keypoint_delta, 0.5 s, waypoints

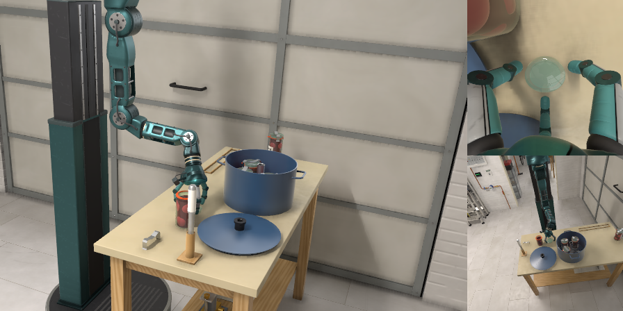R -102 769 1601, 0 100 0, -35 0 94, 82, tips 0 -49 153, 43 25 152, -43 25 152. Base. Camera 793, 2 33 94, 100 -7 0

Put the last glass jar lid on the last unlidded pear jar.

R500509500499500506503501493t500506500i496498500m505497500 B500500500
